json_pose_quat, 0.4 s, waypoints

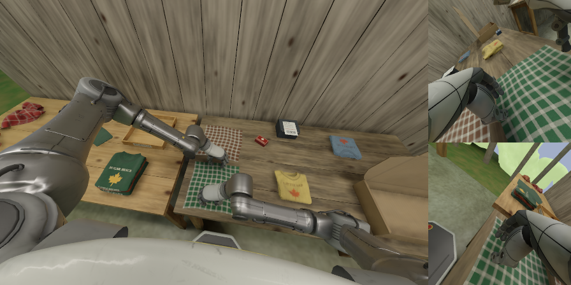R 312 55 50, 0 0 -100, 0 100 0, 35, tips 14 25 134, 25 76 135, 7 77 135, -11 78 131. L 513 54 50, 0 0 -100, 0 100 0, 34, tips 15 -26 134, 25 -76 136, 7 -77 136, -11 -78 131. Base. Head 9 52. Camera 130 12 733, 61 9 -79, 15 -99 0
{"right": {"position": [0.312, 0.055, 0.050], "rotation": [0.002, 0.001, -1.000, 0.001], "gripper": 0.035, "thumb": [0.014, 0.025, 0.134], "index": [0.025, 0.076, 0.135], "middle": [0.007, 0.077, 0.135], "ring": [-0.011, 0.078, 0.131]}, "left": {"position": [0.513, 0.054, 0.050], "rotation": [0.002, 0.000, -1.000, 0.002], "gripper": 0.034, "thumb": [0.015, -0.026, 0.134], "index": [0.025, -0.076, 0.136], "middle": [0.007, -0.077, 0.136], "ring": [-0.011, -0.078, 0.131]}, "base": [0.000, 0.000, 0.000], "head": [0.150, 0.900]}

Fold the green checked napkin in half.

{"right": {"position": [0.311, 0.057, 0.026], "rotation": [0.001, 0.000, -1.000, 0.000], "thumb": [0.015, 0.025, 0.134], "index": [0.025, 0.077, 0.135], "middle": [0.007, 0.076, 0.135]}, "left": {"position": [0.513, 0.056, 0.026], "rotation": [0.001, 0.000, -1.000, 0.002], "gripper": 0.036, "thumb": [0.015, -0.025, 0.134], "index": [0.025, -0.077, 0.135], "ring": [-0.011, -0.077, 0.131]}, "base": [-0.001, -0.001, 0.000]}
